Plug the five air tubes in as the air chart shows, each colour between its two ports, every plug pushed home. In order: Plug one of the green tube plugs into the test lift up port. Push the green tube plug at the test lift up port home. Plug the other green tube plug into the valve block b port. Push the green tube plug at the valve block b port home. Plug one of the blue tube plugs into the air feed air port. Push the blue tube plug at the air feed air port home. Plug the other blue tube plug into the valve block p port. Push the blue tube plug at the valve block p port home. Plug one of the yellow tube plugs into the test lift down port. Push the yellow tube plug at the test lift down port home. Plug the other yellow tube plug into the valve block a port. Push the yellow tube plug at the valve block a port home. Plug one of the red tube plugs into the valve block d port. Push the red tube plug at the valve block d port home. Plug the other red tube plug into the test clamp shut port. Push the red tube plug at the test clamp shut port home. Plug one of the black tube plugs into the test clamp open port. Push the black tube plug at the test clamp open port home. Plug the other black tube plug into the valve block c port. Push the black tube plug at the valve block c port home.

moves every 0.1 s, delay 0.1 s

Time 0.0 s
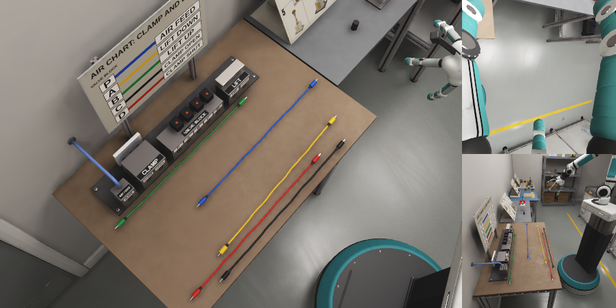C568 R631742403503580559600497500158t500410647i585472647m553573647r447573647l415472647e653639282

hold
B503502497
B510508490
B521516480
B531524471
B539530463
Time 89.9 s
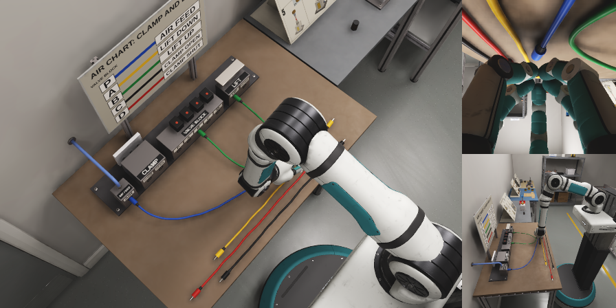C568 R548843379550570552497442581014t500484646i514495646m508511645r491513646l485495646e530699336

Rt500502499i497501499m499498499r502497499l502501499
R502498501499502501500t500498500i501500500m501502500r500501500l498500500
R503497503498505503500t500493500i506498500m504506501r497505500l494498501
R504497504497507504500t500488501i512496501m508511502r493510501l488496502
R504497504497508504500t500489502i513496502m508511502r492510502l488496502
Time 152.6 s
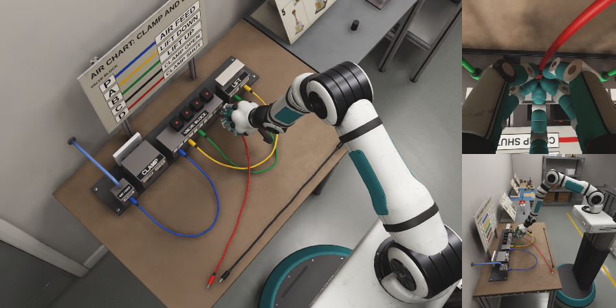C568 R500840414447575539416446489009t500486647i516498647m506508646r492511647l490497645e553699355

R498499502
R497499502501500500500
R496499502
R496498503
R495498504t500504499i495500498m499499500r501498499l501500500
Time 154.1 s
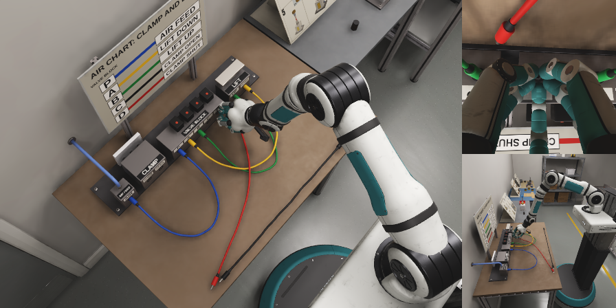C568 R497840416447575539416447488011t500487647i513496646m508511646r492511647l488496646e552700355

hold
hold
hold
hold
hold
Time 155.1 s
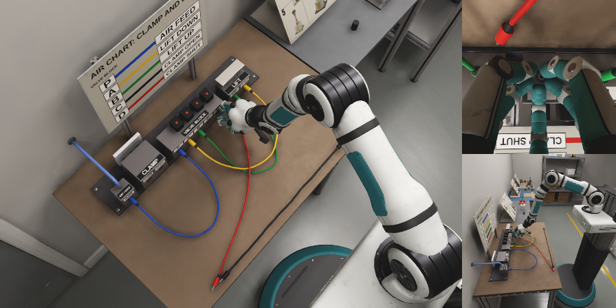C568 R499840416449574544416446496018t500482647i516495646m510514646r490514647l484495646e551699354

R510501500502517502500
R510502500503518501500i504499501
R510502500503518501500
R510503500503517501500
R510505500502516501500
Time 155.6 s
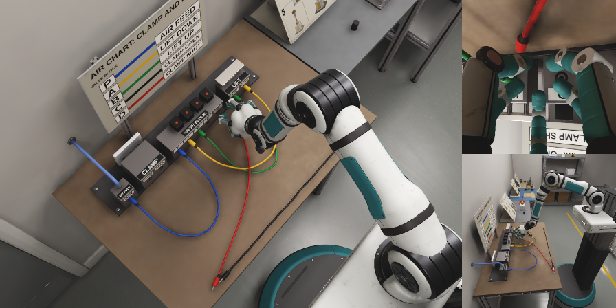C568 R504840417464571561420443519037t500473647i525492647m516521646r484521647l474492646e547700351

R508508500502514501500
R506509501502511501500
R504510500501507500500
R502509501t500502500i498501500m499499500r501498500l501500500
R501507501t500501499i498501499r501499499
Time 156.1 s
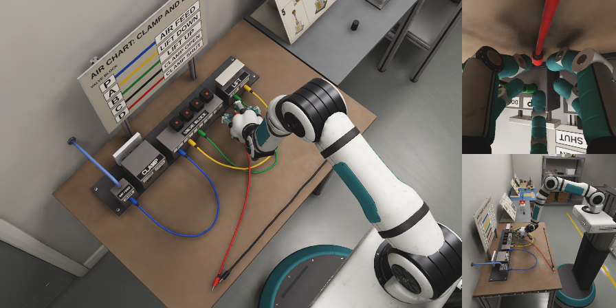C568 R508845418477568570427441535038t500473647i526492647m516521646r484522647l474492646e542705350

R501504501t500505498i493502497m496495498r504495497l506502498
R500502502t500501500i498500500m500499500r501499500l500500501
R500502503t500503501i497501501m498498501r502498501l503501501
R500503502t500502501i498501501m499498501l503501501
R500503501t500504500i496501500m498497500r502497500l506502500
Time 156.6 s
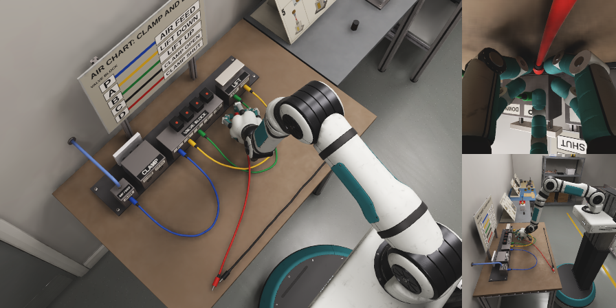C568 R508848419478568570427441535030t500478646i521493646m514519647r486519646l476492647e541709350

Rt500504500i496501500m497496500r503496500
R501502500t500503501i496500501m497496500r503496500l506502500
R501502500t500498501i501499501m497496500r503496500l505502500
R501500500t500501499i497500498m498497498r502497498l504502498
R501497500t500504497i492501495m495494495r505493495l508503494
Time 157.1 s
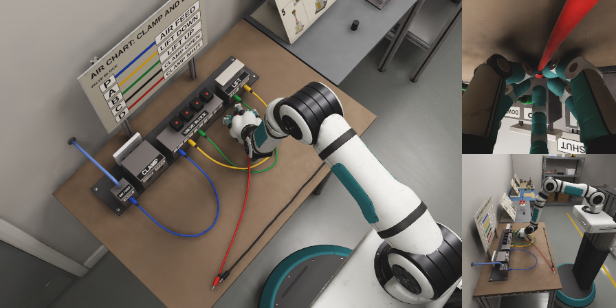C568 R508849419478568570427441535019t500483646i517496647m510514647r490515647l483494647e541709350

R501492500m496494496l507502495
R501485500t500505498i493501497
R501482500i492500497m498497499l503501499
R501487500t500504499r502497499
hold
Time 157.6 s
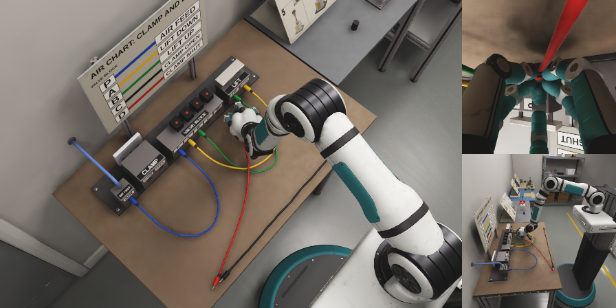C568 R508844419478568570427441535010t500485645i515498645m507509643r493509643l490496643e542705350

hold
Rt500504498m498497498l503502499
hold
R501498499
R500496498500497500500t500503499i493499497m498498499r501498499l501501499
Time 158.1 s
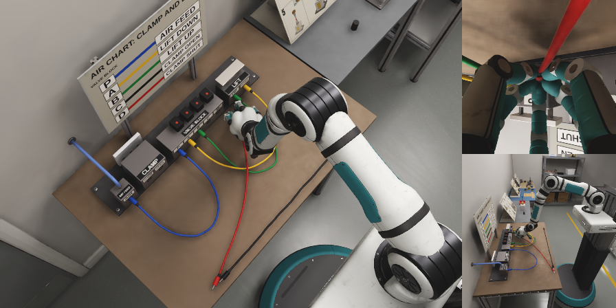C568 R508843419478568570427441535009t500485645i515498645m507509643r494509643l491496643e542704349

R500494496500494500500i494499498m499499500r501499500l500501500
R501494494499490500500r500499500
R500494493498487499500
R499494493498486499500
R499495493498484500500
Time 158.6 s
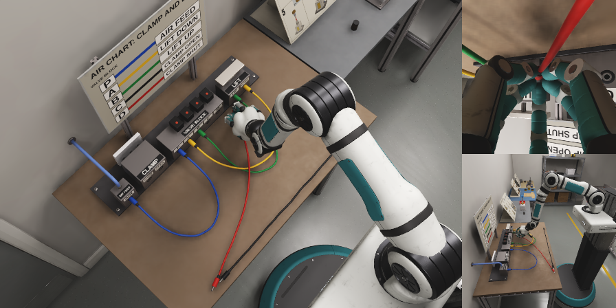C568 R507840416468570564422442523010t500485646i515498646m507509644r493509644l490496644e545700350

R498497492499483500500
R498497492499483499500
R498497493498484499500l500501500
R498498495498485499500r501498499l501501500
R497500496499486499500t500502499i495499498r501499500l500501500
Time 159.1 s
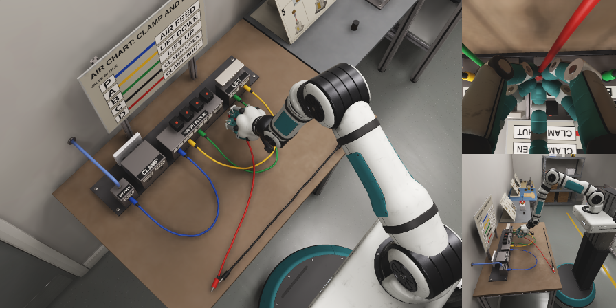C568 R505839412451572550417444500010t500485646i515498646m507509644r493509644l490496644e551697353

R497500498500489500500
R497500500499492500500
R497500501499495500500t500503499r501499499
hold
R500499500500499500500
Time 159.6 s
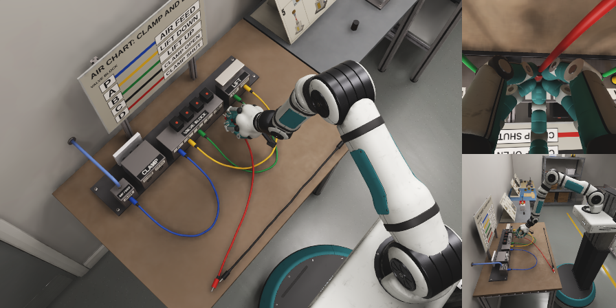C568 R503840412445573541418445488010t500485646i515498646m507510644r493510645l489496644e554698355

hold
hold
R498499501
R494499503
R494499504
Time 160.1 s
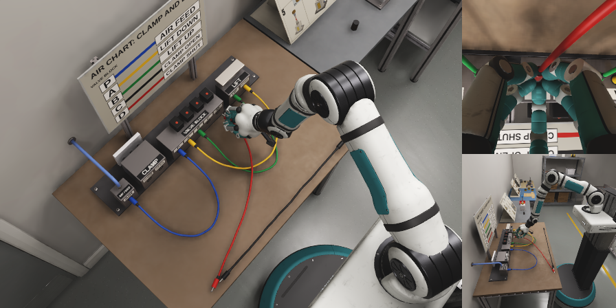C568 R501840412445573540418445487010t500485646i515498646m507510644r493510645l489496644e554699355

R496499503
R497499502
R498499502
R498499502
R498499502
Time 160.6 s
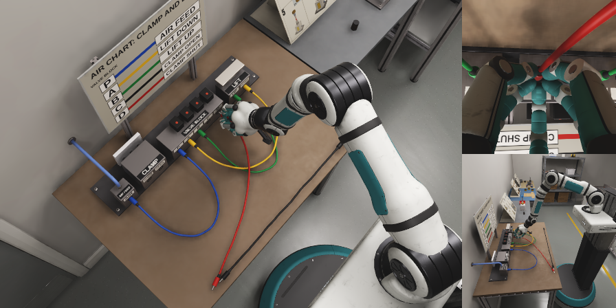C568 R499840414445573540418445487010t500485646i515498646m507510644r493510645l489496644e553699355

R498499501
R498499501
R498499502
R498499502i493499498r501498499l502501499
R498498502t500504498i492499497m498497498r502497498l503501498
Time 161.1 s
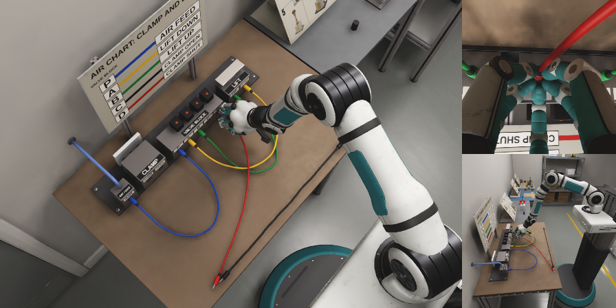C568 R498840415445573540418445488010t500485646i515498646m507510644r493510645l489496644e553700355

hold
Ri492500496
Rl502502499
hold
R498498502t500505497i491500496m497497498r502497498l503502498
R496498503t500506497i490500495m497496497r503496497l504502497
R496498504t500507497i489501495m496495497r504495497l505503497
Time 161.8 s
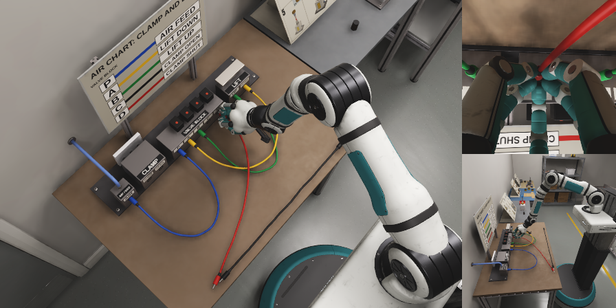C568 R498840415445573540418445488009t500485646i515498646m507509644r493509644l491496644e553700355

hold
Rt500503498i493499496m499499499r501499499l500501499
R500498501t500497500i501497499m504505501r496505501l493499502
R500498500t500492501i506495501m507510503r493509503l488497504
R501499499t500492501i507495501r494509503l489497503
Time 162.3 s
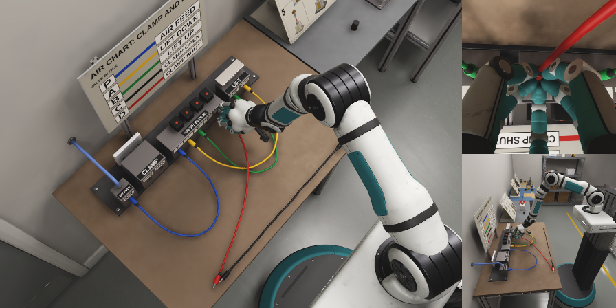C568 R497840416445573540418445487012t500484646i516497646m508510644r492511644l488496644e553700355

R501501497t500494501i506495501r496506502
R501503496t500501500i501498500m500501500r500501500l499500500
R501503497i498500500m499499500r501499500
R502502499
Ri498501500
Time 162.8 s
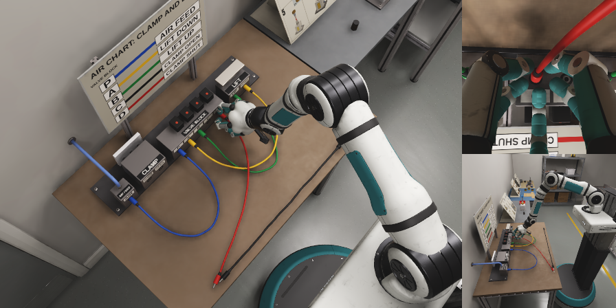C568 R497841415445573540418445487025t500479647i520493647m512517646r488517646l481494646e552701355

hold
Rt500501500i499501500m499499500r501499500
R500499499t500505500i496502500m497496500r503496500l504501500
Ri495502500
Rt500505500i495502500m497496500r503496500
Rt500500499i499500500m498497500r502497500l504501500
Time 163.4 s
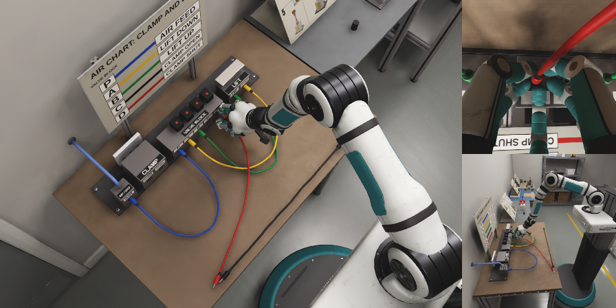C568 R497841415445573540418445487018t500483647i517495647m510514647r490514647l483494646e552701355

Rt500504498i494501497m497496498r503496498l504502498
Rt500509496i488503493m494492494r506491494l510503495
Rt500513494i482505490m491488491r510486490l514505491
Ri483505490
R500499500t500512493i482505489m493489492r510486489l512504492
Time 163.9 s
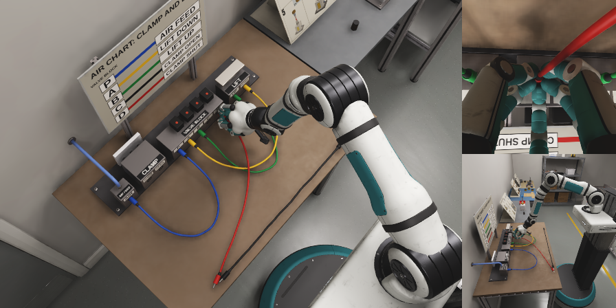C568 R497841415445573540418444487009t500486646i515497646m506508644r492511646l490497644e552701355

R499499501t500512493i481504489m493489492r510486489
R497499503
R495499504
R493498505
R493498506
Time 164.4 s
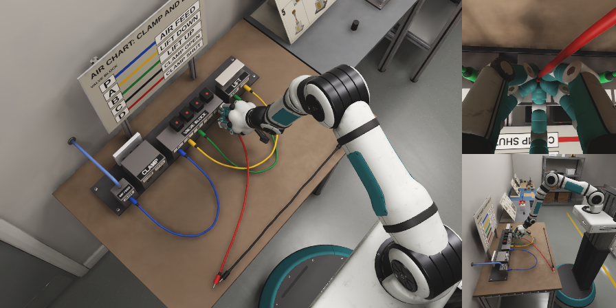C568 R497841415445573540418445488007t500486646i513499646m506506643r493509645l491496643e552701355

R493498507
R492499507
R493500506
hold
Rt500510495i487502493m495495496r506492495l507504496
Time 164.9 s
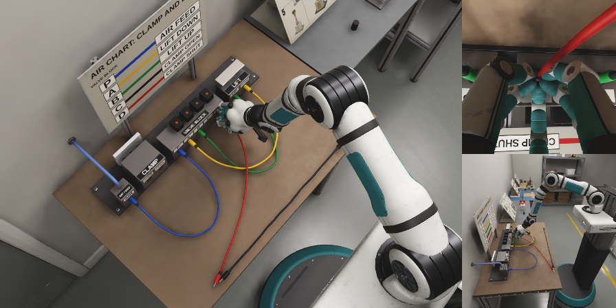C568 R496841416445573540417445488006t500485647i513498646m506506643r494508644l491495643e552702355

Ri488501493m495496496r506493495l506504496
Rt500509496i490501495m496497498r505494497l504504498
Rt500507496i492500496m498500499r503497498l501503499
hold
R497500502
R499500500
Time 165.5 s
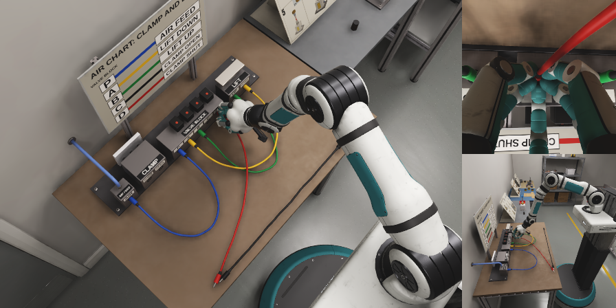C568 R496841416445573540417445488007t500484647i514498646m506506643r494508644l491495643e552702355

R501499499t500509496i490501495m496498499r504495497l503503498
R502499498m496497498l504503498
Rt500507497i492500496m498499499r503497497l502502499
Rt500502499i498498499m501504502r500501500l497500502
Rt500497500i504496501m505508503r496506502l492499503
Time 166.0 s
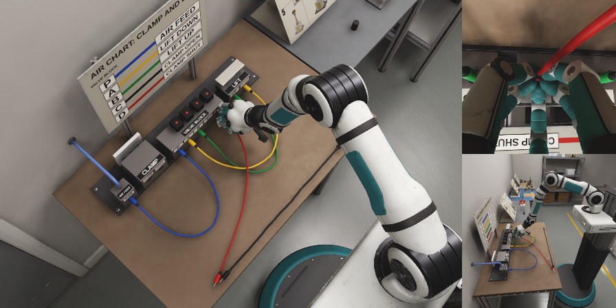C568 R496841416445573540418445487008t500485647i514499646m506507644r493509645l491496644e552702355

Rt500496500i505495501m505509503r496506502l491498503
R501499498t500496499i505495501r497505501
Ri503496500m502503501
Rt500500499i501499500l499500500
Rt500499500i501500500m501502500r499502500l498500500
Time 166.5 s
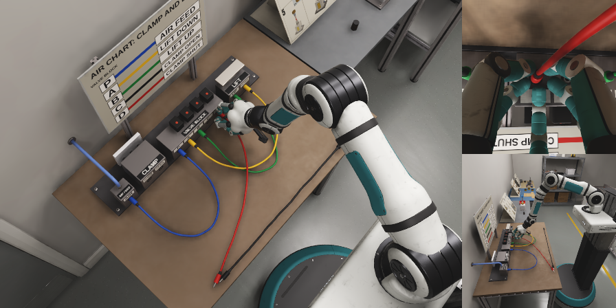C568 R496841416445573540418445487023t500480646i519493647m511515647r489515647l482494647e552701355

R502498499t500497501i503500500m503503500r497503500l496499500
R504496498t500498501i502500500m502502500r498502500l498499500
R505494496t500495500i504499500m503504500r497504500l496498500
R506490495t500495500i505498500m503505500r497505500l495498500
R507483493m503504500
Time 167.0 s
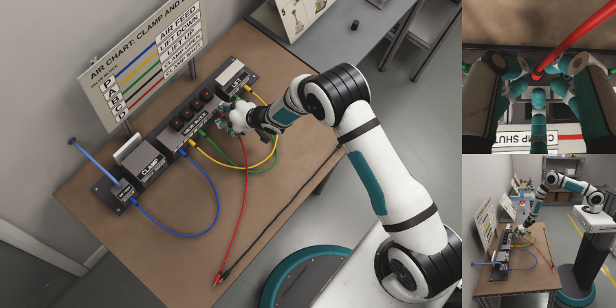C568 R498839415445573540418445487030t500476647i522493647m514519647r486518646l478493647e553700355

R509475491i503499500
R512465489
R513459489
R508472493
R503490497
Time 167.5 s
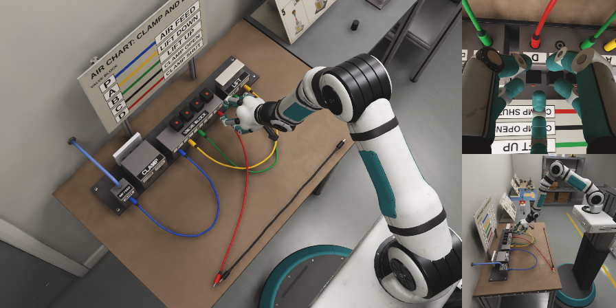C568 R503822409445573541418445487038t500473647i525492647m516522647r484522647l474491647e558683349

hold
hold
R501499494500497500500
R500499487500493500500
R499499480500489499500
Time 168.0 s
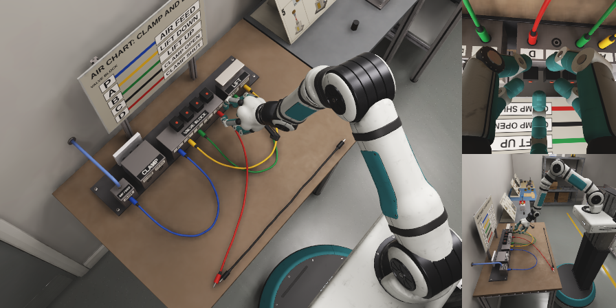C568 R503822408444573539418445485038t500473647i525492647m516522647r484522647l474491647e558682349

R499500475500487499500
R499500471499485500500
R499500468499483500500
R499500467500482500500
R498500466500482500500
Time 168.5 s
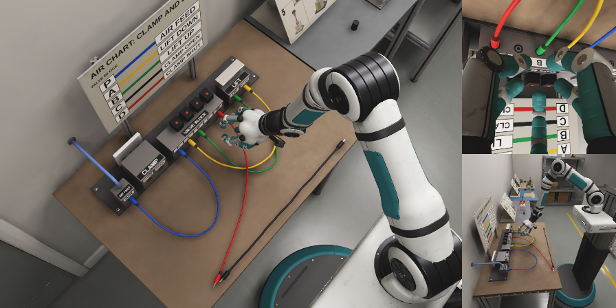C568 R502822391436574520426446460038t500473647i525492647m516522647r484522647l474491647e559680348

R498501465500482500500
R498501465500482500500
R498501464499482501500
R498501464499482501500
R499502464500482501500
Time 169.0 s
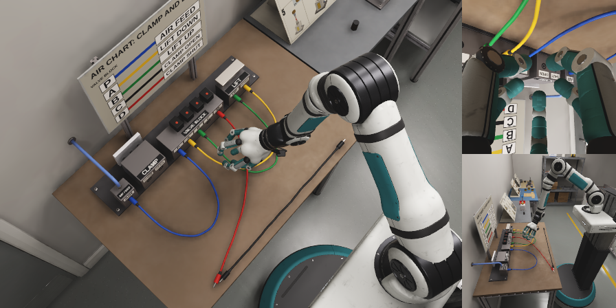C568 R500823371432574497443445438038t500473647i525492647m516522647r484522647l474491647e558680347

R499502464500482501500
R498502464499482501500
R498502463499482501500
R499503463500482501500
R499504463500482501500
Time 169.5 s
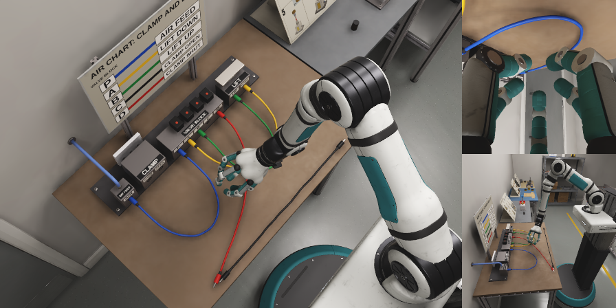C568 R499825352435573476465445424038t500473647i525492647m516522647r484522647l474491647e554680346

R498504463499482501500
R498504463499483501500
R498505462499483501500
R499506462499482501500
R499506462499482501500
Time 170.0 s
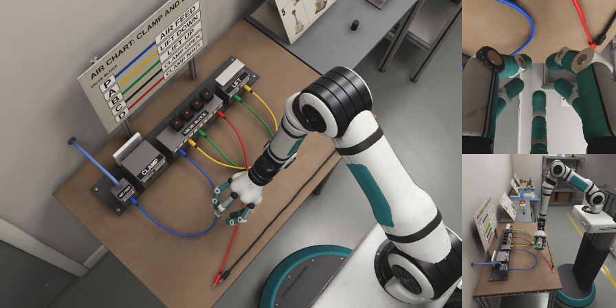C568 R498828331446571456493444418038t500473647i525492647m516522647r484522647l474491647e547683342

R498507462499482501500
R498510462498482501500
R498512462498483501500
R499512466499486500500
R499511472500488500500
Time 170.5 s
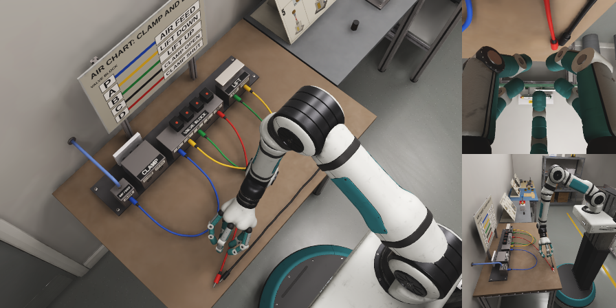C568 R496834308464570438522442422038t500473647i525492647m516522647r484522647l474491647e534690335

R500510480500491501500
R500508487499494501500
R501505494
hold
hold
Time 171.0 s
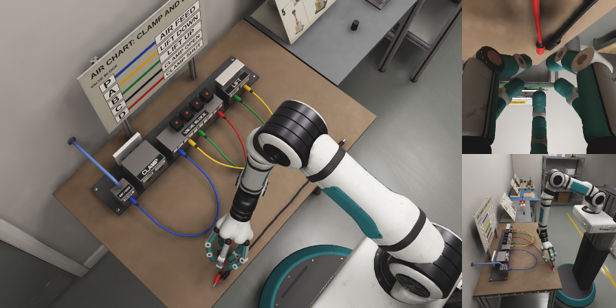C568 R496838302470569434530441425038t500473647i525492647m516522647r484522647l474491647e530694332

hold
R500502499502500499500
R499507499504499498500
R498512499506499498500
R499515499506500498500
R499515499505500498500
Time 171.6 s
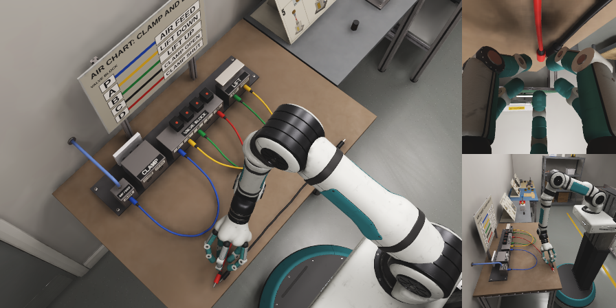C568 R495842301472574438529445421038t500473647i525492647m516522647r484522647l474491647e527696330

R500513499504500498500
R500509499
R499506500
R496502502
R493500503500501500500
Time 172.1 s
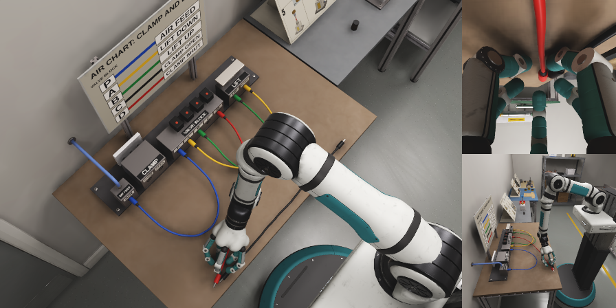C568 R494848301474577442528448419037t500475646i525492646m516522647r484522647l474491647e525699329

R490500503499502501500t500497501
R490500502498503501500
R492500500497503502500t500496501i501499501
R494499497496503503500i501498501
R497499492495502503500t500496501
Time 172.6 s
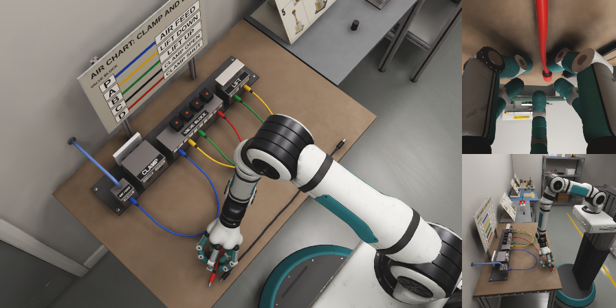C568 R489848302470575440526446420037t500475646i525493646m516522647r484522647l474491647e524701329

R499499488495501503500t500496502
R500500487496501502500
R501500489497501501500i502499500
R501500493498501501500
hold
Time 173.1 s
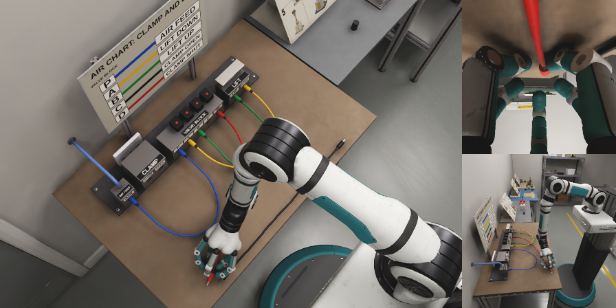C568 R488847297466570437526442423038t500473647i525491647m516522647r484522647l474491647e523703328

hold
R502500499
Rt500496501i502500501
R502500497500499500500
R502500496499497500500t500500501i500500501m499499500r501499500l502501500
R501500495499496500500t500501500i499500500
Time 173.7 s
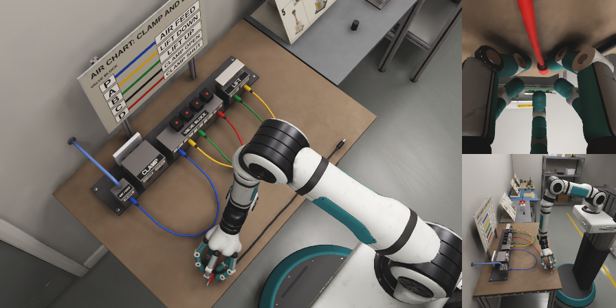C568 R488847296467569436527442424038t500473647i526492647m516522647r484522647l475491647e522704327

R501501495500496500500t500507497i491503496m494492496r505492496l509503496
R500501495500497500500t500512495i484505492m489485492r510485492l517506492
R500501495t500515493i480506489m487483489r512483489l520507489
R500502497t500510495i486505492m491488492r509488492
R501502499t500504499i494502498m497495498r504495498l506502498
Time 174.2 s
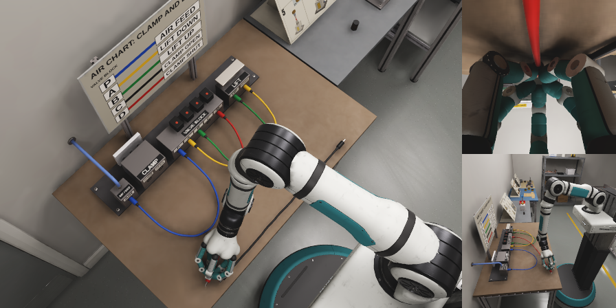C568 R487848293470569434530441425007t500486641i510496639m506508639r494509639l491497639e521705326

R502502501t500503500m497496499l504502499
Rt500492505i511497508m506508507r494508507l490498507
R501501500t500496505i509498508m503505506r496505506l494499506
R501500499t500497504i508498508m502503505r497503505
R502497498t500502502i506497507m500499502r501499502l500500502
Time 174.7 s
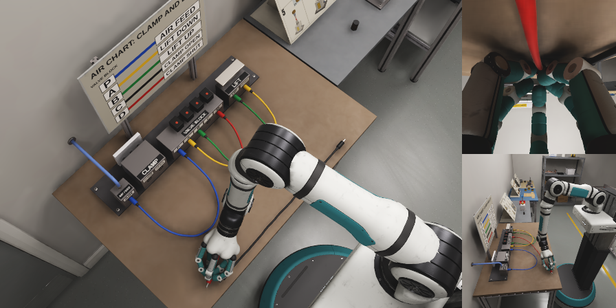C568 R487849294470569434530441425018t500482646i511498642m510514646r490514646l485495645e521705326

R502493499t500501500i501498501m498497499r502498499l502501499
R501486500t500508496i490502494m493490493r507491494l511504494
R501482501t500511494i486504492m491488491r509488492l514505492
R501487500t500511494i487504492m491488491r508488492l514504492
R501495500t500497502i505499503m503504503r497503503l495498503
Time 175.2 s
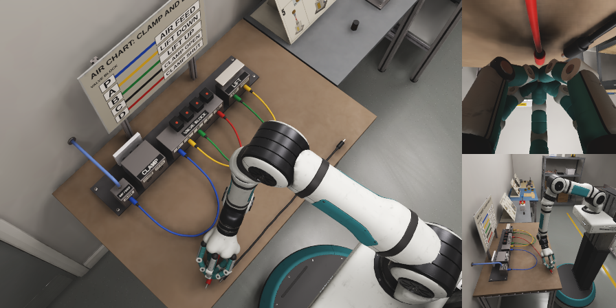C568 R487843293470569434530442425005t500489644i509496643m505507643r494508644l492497643e522700325

Rt500498501i503500502m501502502r499501501l497499502
Rt500503498i495502497m497496497r504495496l505502497
Rt500496501i504499502m503504502r497504501l495498502
R502497500500499500500t500492502i508498502m506508502r495507502l491497502
R502496500t500489502i512496502m508511502r493510502l487496502
R501495501500499500500t500489501i511496501m507510501r493509501l488496501
